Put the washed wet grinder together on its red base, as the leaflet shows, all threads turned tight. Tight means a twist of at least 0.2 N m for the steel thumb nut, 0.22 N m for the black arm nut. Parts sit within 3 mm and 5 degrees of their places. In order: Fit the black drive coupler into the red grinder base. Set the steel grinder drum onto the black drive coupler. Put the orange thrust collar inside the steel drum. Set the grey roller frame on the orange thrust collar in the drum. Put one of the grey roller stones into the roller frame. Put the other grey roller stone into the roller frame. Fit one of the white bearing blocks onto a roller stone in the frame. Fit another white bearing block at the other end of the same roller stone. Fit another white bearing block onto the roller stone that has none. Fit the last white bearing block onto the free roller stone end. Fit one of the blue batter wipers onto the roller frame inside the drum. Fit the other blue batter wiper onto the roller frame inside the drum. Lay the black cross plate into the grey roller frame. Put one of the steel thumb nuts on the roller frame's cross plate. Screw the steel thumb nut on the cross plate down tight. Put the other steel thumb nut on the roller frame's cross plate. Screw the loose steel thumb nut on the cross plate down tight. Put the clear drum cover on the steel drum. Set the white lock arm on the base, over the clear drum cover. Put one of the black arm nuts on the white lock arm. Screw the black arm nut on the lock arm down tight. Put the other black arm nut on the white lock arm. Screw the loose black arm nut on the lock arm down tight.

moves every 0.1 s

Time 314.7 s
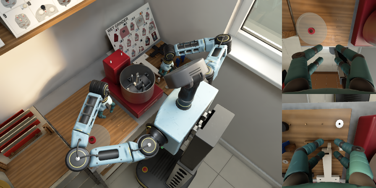C558 R540805480500600500430500428023t519480631i519520631m481520631r481481631e613730476 L451758383500600500569500572031t519524631i519477631m481477631r481523631e438716309

hold
hold
R500499499
R499499498
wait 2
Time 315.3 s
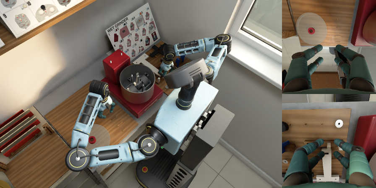C558 R539805479500600500430500429023t519480631i519520631m481520631r481481631e613730476 L451758383500600500569500572031t519524631i519477631m481477631r481523631e438716309

hold
R500507499t500501500i500498500m500499500r500501500
R500515499500499500500i500499500
R500520499t500504498i500494498m500494498r500506498
R500519499t500501500i500499500m500501500r500500501
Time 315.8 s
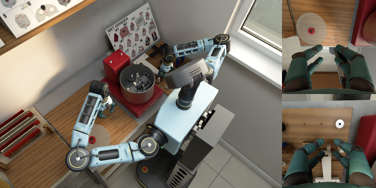C558 R539809479500600500431500428020t519482631i519518631m481518630r481482631e612730477 L451758383500600500569500572031t519524631i519477631m481477631r481523631e438716309

R500513499t500503499i500495498m500496499r500505499
Rt500506498i500491497m500492497r500508497
Rt500499501i500501501m500501501r500499501
Rt500502502i500499502m500499502r500502502
